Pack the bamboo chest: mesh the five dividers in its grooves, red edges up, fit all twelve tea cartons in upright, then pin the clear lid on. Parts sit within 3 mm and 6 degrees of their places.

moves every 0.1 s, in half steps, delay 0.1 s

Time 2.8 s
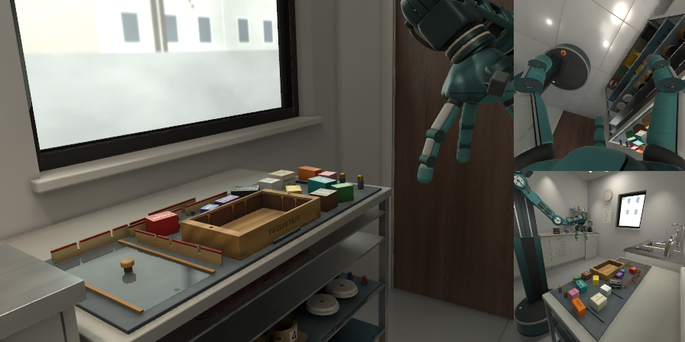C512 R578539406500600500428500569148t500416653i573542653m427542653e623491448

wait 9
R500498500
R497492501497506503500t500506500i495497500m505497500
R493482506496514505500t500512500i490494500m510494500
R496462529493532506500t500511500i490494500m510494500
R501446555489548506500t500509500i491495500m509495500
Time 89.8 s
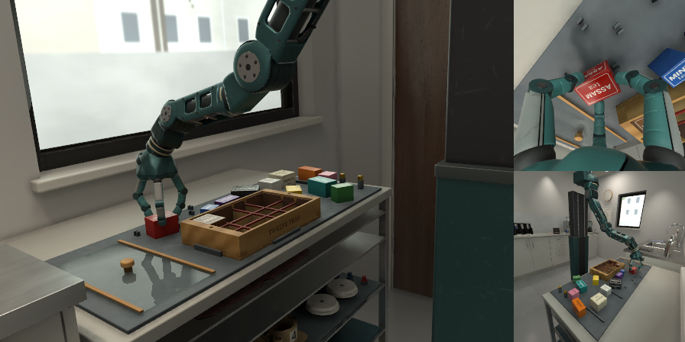C512 R442581505500600500593500464053t500465652i531518652m470517653e506500459

Rt500510497i487492496m513492495
R500494500t500510497
R500486500
R502468501i492495497
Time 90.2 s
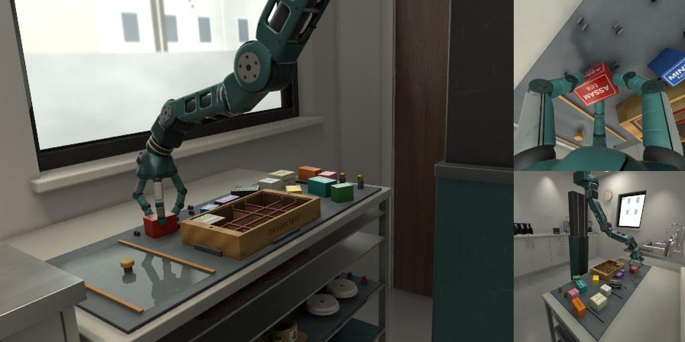C512 R442581505500600500593500464047t500466652i525515651m472516652e506500459

R506452501t500510497i495497498m512493496
R523438502
R545436503500498500500
R575450504500496500500i496497498m511492496
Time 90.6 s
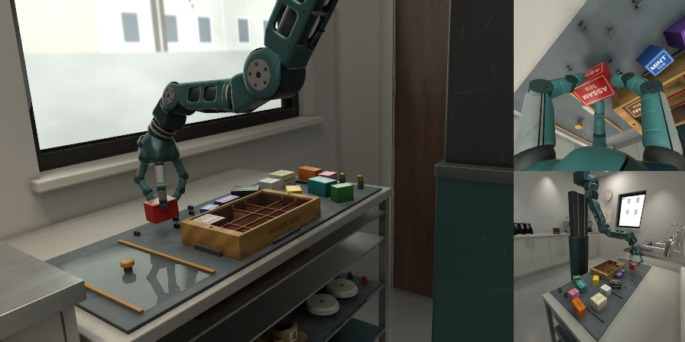C512 R445570505500600500594500465046t500466652i524514651m472516652e510503456

R600468506500494500500m511491496
R619486508498492499500m511491496
R625496511498490499500i496497499m511491496
R627502510498490499500i496497499m510491496
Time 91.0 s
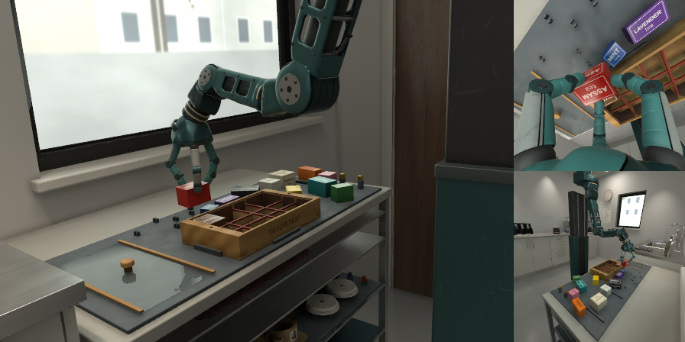C512 R467564506499600500595501469046t500466652i524514650m472516652e524510450

R627502510498492499500i496497499m510490496
R626502509501492498500i496497499m510490496
R626502509501490498500i496497499m510490496
R626502509499490497500i496497498m510489496
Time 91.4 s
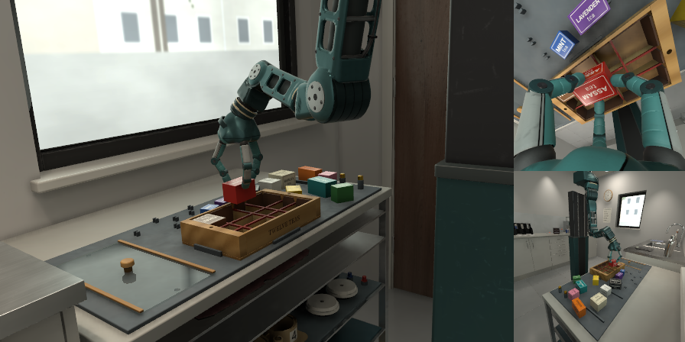C512 R494564508499600501597501475046t500466652i524514651m472516652e536513444

R619502508498492499500i496497498m510489496
R601506509498494499500i496497499m510489496
R580510508499494497500i497497499m510489496
R550514505i497497499m510489496
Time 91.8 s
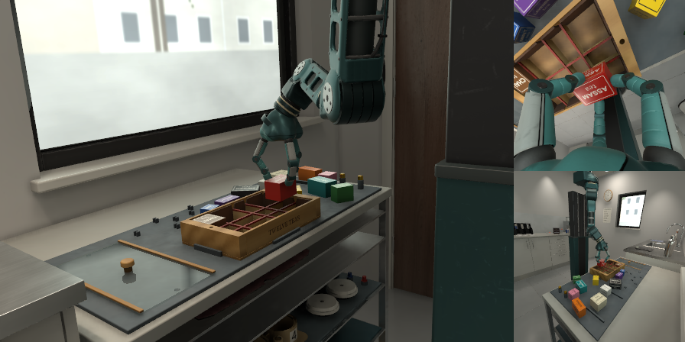C512 R517565510499600500598501481046t500466652i524514651m472516652e542514441

R525516503i497497499m509488496
R509510500t500511497i497497499m509488496
R503504499i498497499m509488496
Ri498497499m510488496
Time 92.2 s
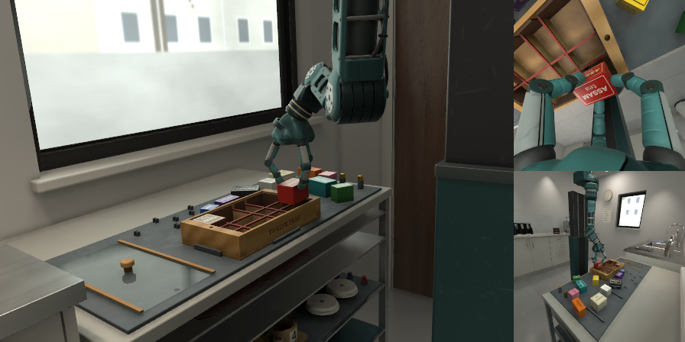C512 R522567510500600500598500482046t500466652i525514651m472516652e543514442

Ri498497499m510488495
Ri498497499m510487495
Ri498497499m510487495
Rt499510497i498498499m510487495
Ri499498499m510487495
Ri499498499m510487495
Ri499497499m510487495
Ri499497499m510487495
R501500503499500502500i499497499m510487495
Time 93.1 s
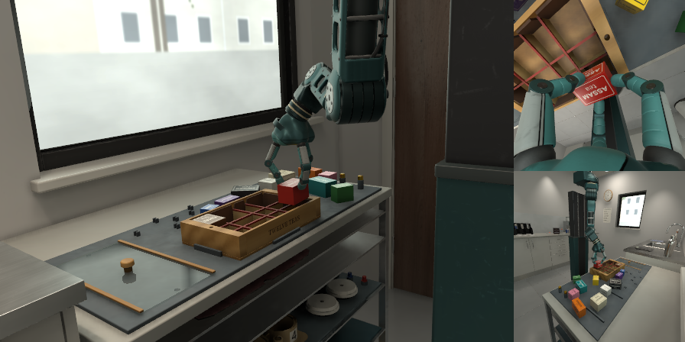C512 R522567510500600500598500482046t500466652i525514651m472516652e543514442

R504502506498498504500t499510497i499497500m510487496
R505502509496498505500t499510497i499497500m510487495
R505502509496498505500t499510497i499497500m510487495
R504506506i499497499m510487495
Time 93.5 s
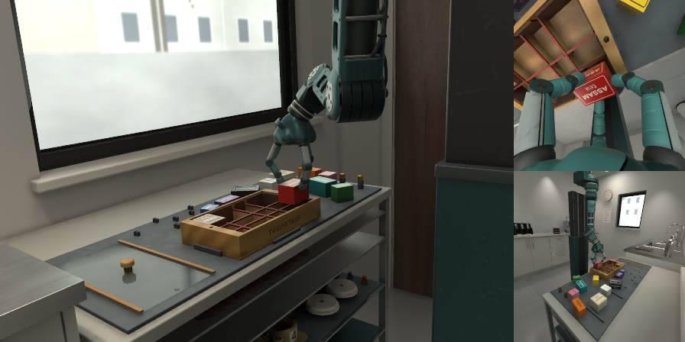C512 R523568512497600498598502483046t500466652i525514651m472516652e543514443

R502512501t499510497i499497499m509487495
R500514500t499510497i499497499m509487495
R501516498i499497499m509487495
R503514499t499510497i499497500m509488496
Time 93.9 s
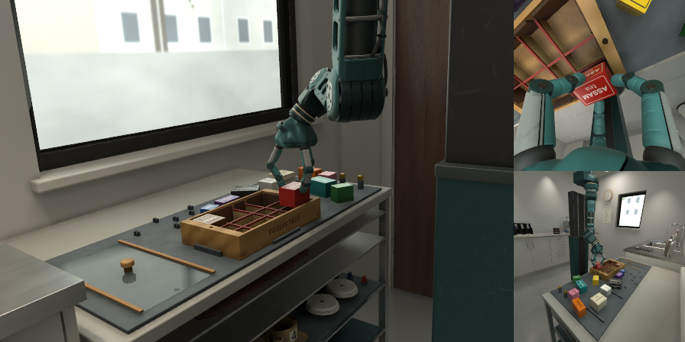C512 R523570512497600497599503483046t500466652i525514651m472516652e544514445

R504510500t499510497i499497500m509488496
R504508502t499510497i499497500m509488496
R502510501t499510497i499497499m510487495
R500510500t499510497i499497499m510487495
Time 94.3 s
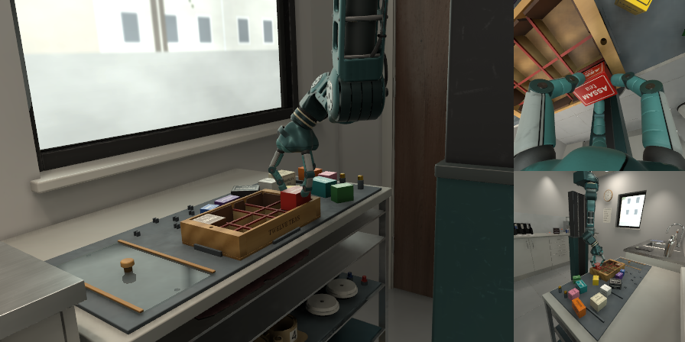C512 R524573512497600497599503483046t500466652i525514651m472516652e544514445

R500508500t499510497i499497499m510487495
R500504500i499497499m509488495
Ri499497499m509488495
R500500500i499497499m509488495
Rt499510497i500497500m509488496
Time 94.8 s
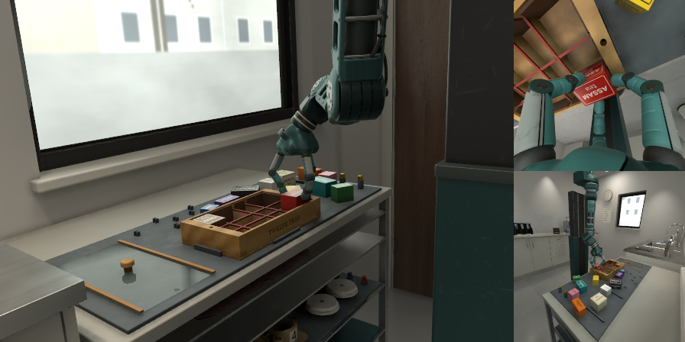C512 R524574512497600497599503483046t500466652i525514651m472516651e544514445

Rt500508498i500498500m508492497
R500506500t500503499i500499500m503497499
R500512500t500499500i500500499m499500500
R500510500t500499500i501501500
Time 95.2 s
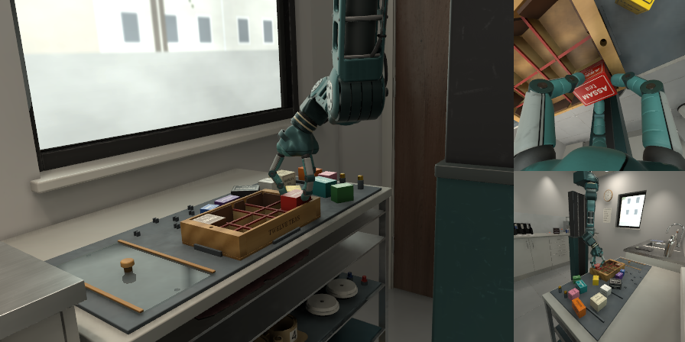C512 R524575512497600497599503483048t500466652i525515651m471516652e544514445

Rt500498500i502501500m499501500
Rt500498500i503502501m498501500
Rt500498500i503502500
hold
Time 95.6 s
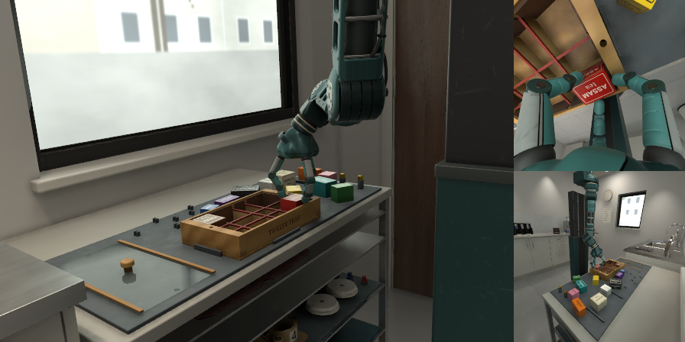C512 R524576512497600497599503483053t500463652i527516651m469518652e544513445

Ri504502500m498501500
R498498499i504502501
R493490497i504502501
R477480487t500499500
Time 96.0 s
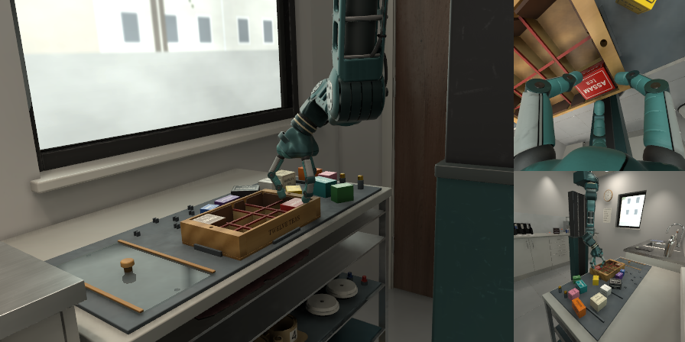C512 R524576512497600497599503483057t500462652i531518652m468519652e544514445

R455466473500498500500
R431464458t500501500i498499500m501499500
R410476446501498498500t500505499i494496499m506497499
R396490439501496498500t500501500i499500500m501500500
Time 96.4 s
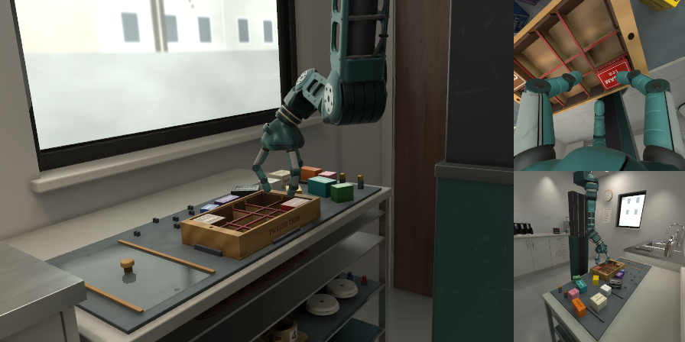C512 R513569506497600498599502484058t500462652i532518652m468519652e542514440

R389496436
R387498435502496501500i503502501
R389500436502496501500
R389500436502496501500
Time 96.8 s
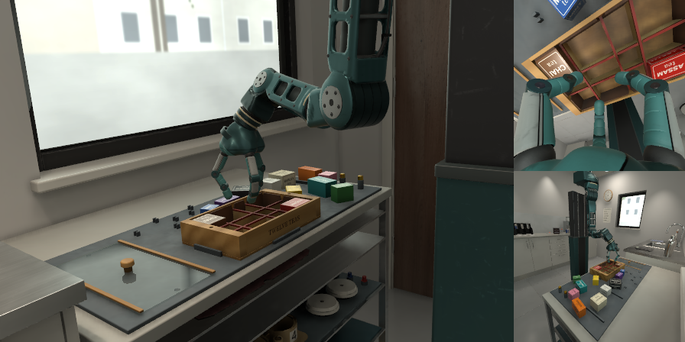C512 R489568492499600499599501487056t500463652i532518652m469518652e541515434

R390500437
R399500443500498500500m499500501
R414500452500498500500
R437498465502498501500
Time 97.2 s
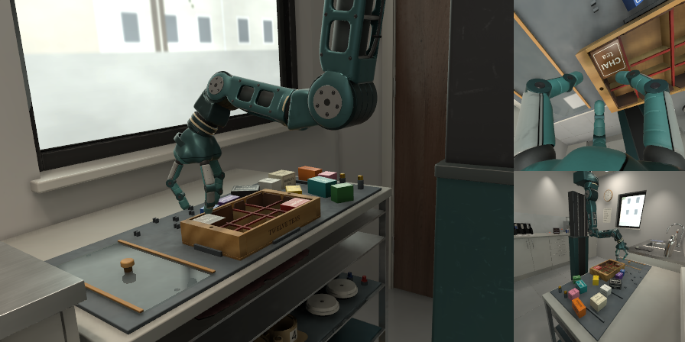C512 R467568479500600500599500489057t500463652i532518653m468519652e536515434

R463500479
R484500491
hold
hold
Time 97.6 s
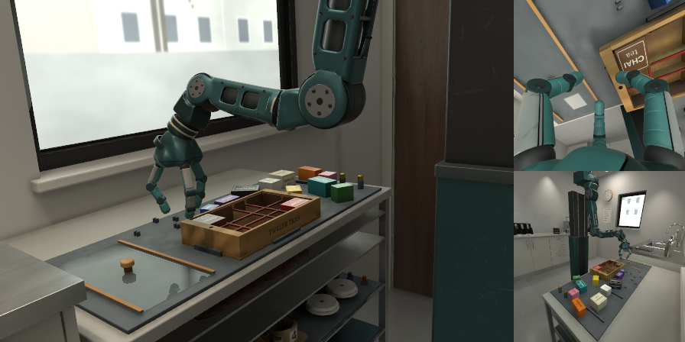C512 R460568475500600501599500490058t500463652i532518653m468519653e532514435

hold
B500500498
B500500494
B500500487
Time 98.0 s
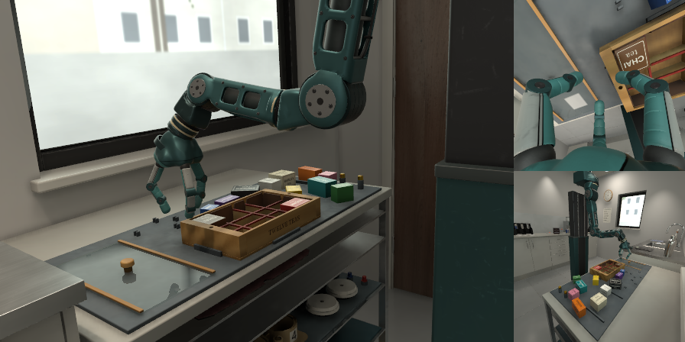C512 R460568475500600500599500489058t500463652i532518653m468519653e532514435

B500500480
B500500473
R501500503 B500500467
B500500460
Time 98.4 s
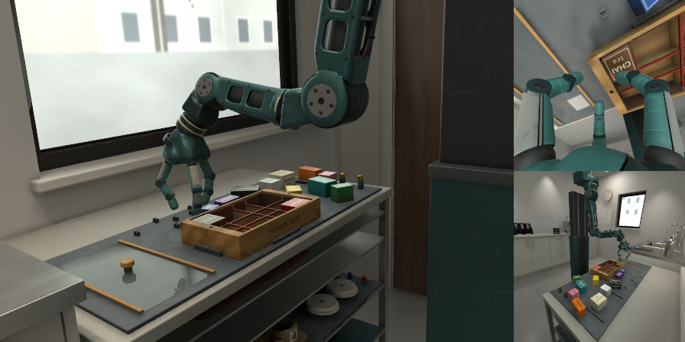C512 R465568481500600501599500483058t500463652i532518653m468519653e533514437

B500500454
B500500448
B500500442
B500500437
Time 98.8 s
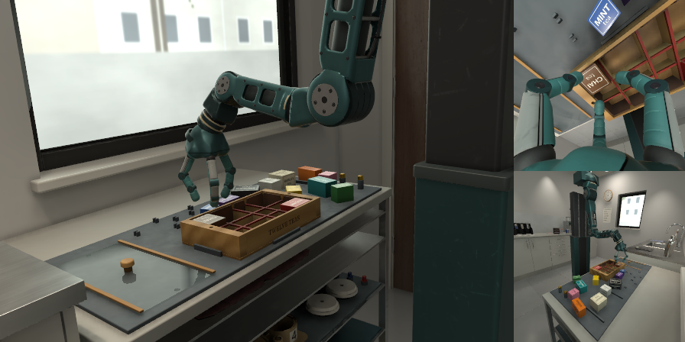C512 R475568494500600500595500469058t500463652i532518653m468519653e536514440

B500500433
R502500501 B500500429
B500500425
B500500422
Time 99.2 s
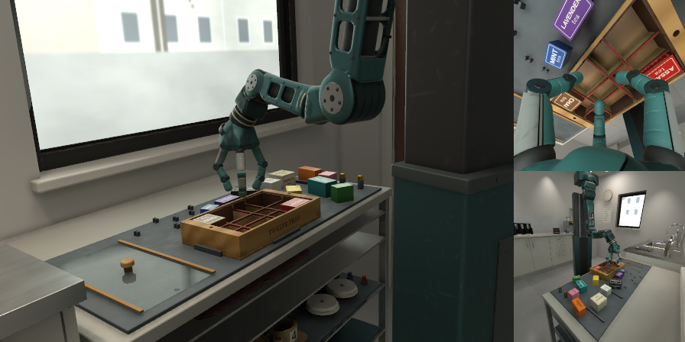C512 R493568510500600501587500451058t500463652i532518653m468519653e542514444

B500500419
B500500416
B500500415
B500500414
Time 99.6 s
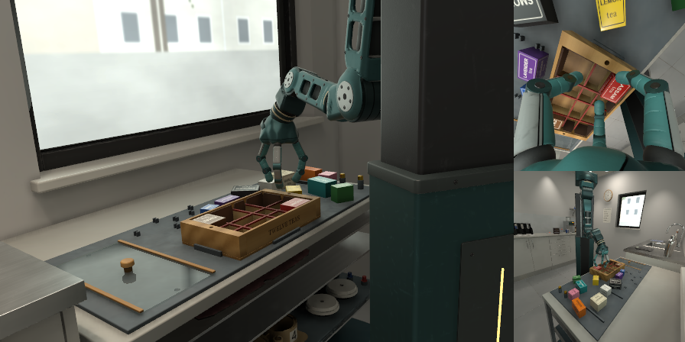C512 R518568523500600501573500431058t500463652i532518653m468519653e550514447

B500500413
B500500413
B500500414
B500500415
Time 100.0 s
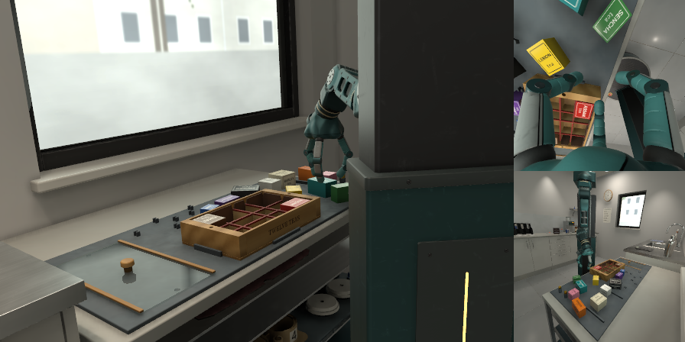C512 R547568530500600500553500415058t500463652i532518653m468519653e558514448

B500500417
B500500419
B500500423
B500500427
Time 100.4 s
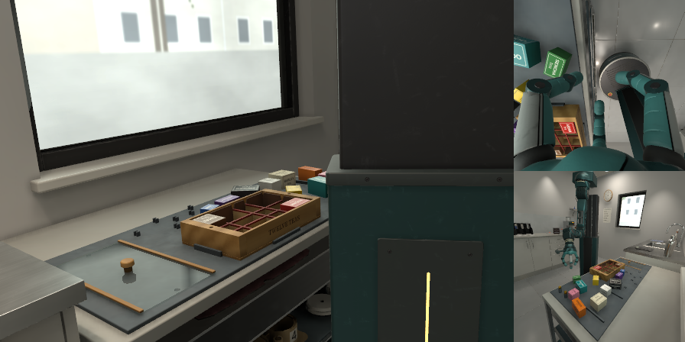C512 R575568529500600500531500405058t500463652i532518653m468519653e567514448

B500500430
B500500434
B500500440
B500500445
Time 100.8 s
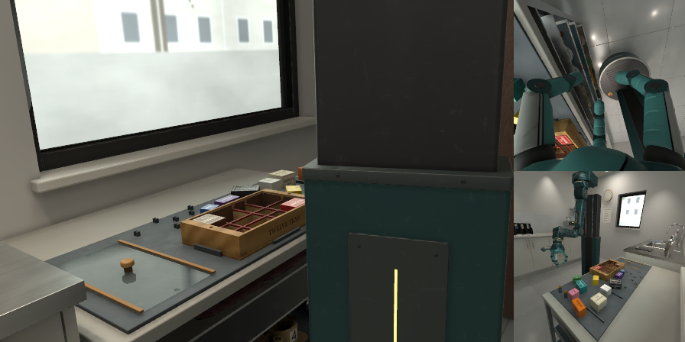C512 R598568523500600500511500401058t500463652i532518653m468519653e573514445

B500500451
B500500457
B500500463
R497500501 B500500470
